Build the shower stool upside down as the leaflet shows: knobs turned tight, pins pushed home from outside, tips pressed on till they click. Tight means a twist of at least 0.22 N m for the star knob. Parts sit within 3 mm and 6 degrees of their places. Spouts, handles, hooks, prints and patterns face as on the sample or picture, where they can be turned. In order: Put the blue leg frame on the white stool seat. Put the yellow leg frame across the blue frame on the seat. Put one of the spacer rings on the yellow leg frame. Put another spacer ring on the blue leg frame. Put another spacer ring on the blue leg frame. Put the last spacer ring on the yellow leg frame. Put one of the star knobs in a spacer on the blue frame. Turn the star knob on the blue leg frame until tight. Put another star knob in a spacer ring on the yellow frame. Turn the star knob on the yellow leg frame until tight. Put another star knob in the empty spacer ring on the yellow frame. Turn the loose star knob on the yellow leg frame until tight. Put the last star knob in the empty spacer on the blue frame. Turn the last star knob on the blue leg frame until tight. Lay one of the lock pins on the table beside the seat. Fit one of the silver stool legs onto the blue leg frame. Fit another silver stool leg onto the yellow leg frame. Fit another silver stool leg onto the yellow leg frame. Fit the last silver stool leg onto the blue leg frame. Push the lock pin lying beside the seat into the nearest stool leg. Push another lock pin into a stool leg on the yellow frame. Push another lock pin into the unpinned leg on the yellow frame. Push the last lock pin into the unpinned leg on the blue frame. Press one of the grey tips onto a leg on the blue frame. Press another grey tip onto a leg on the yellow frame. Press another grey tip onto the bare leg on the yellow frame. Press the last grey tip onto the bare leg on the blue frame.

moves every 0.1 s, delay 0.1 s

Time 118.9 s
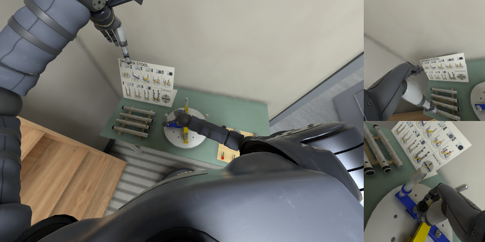C562 R490682346500600500473500596015t515525624i516566625m507544563r490542557l478541551e568625286 L443571361500600500535500406096t515512623i521394624m504394625r487393622l472396602e396552287 E480562

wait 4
R501502500
R501504500
R500506499
R500507499
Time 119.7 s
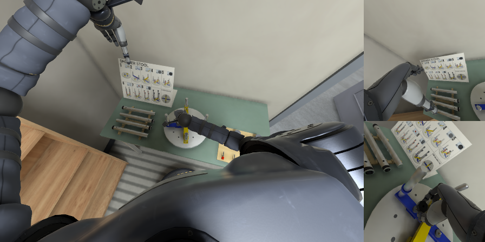C562 R490684346500600500474500596015t515525624i516566625m507544563r490542557l478541551e568625285 L443571361500600500535500406096t515512623i521394624m504394625r487393622l472396602e396552287 E480562

R500507499
R500507499
R500507499
R500507500
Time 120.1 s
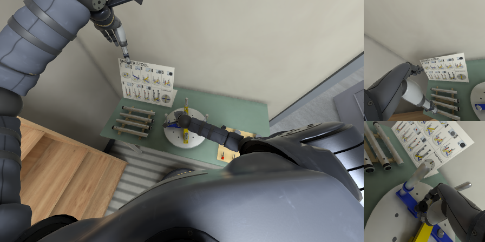C562 R490686346500600500474500596015t515525624i516566625m507544563r490542557l478541551e568626285 L443571361500600500535500406096t515512623i521394624m504394625r487393622l472396602e396552287 E480562

R500506500
R500504500
hold
hold
Rt501511497i501489497m500500501r500500501l500500501
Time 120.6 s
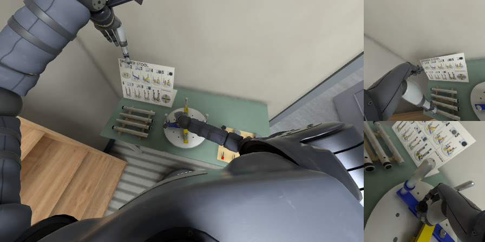C562 R490687346500600500474500596015t516525624i516566625m507544563r490542557l478541552e568626284 L443571361500600500535500406096t515512623i521394624m504394625r487393622l472396602e396552287 E480562

Rt500497500i500503500m500500502r500499502
Rt499495500i502505500m500500503r500499503l500499502
Rt493497500i507503500m500500503l501499502
Rt486502500i513498500r500500502l501499502
Rt483507500i515493500m500500502r500500502
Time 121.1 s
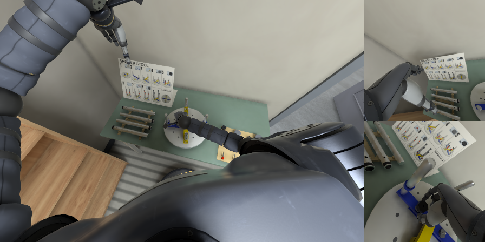C562 R490688346500600500474500596020t509521624i523569625m507544567r490541560l478540554e568626284 L443571361500600500535500406096t515512623i521394624m504394625r487393622l472396602e396552287 E480562

Rt488509500i510492500l500500501
Rt498511500i502490499m500500502l500500501
Rt509515499i494486497r500500501
Rt513517498i490483494l501500501
